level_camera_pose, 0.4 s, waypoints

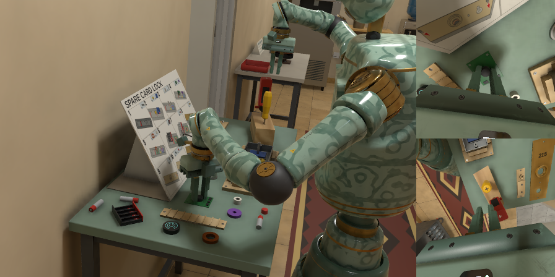R 271 343 1556, 0 100 0, -97 0 26, 13. L 23 596 1053, 0 100 0, 86 0 51, 20. Base. Camera 613, 3 37 93, 100 -8 0
R568586639500600500403500526013 L506649513500600500586500551020 B500500500

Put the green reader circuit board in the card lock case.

L512640520500600500586500551014
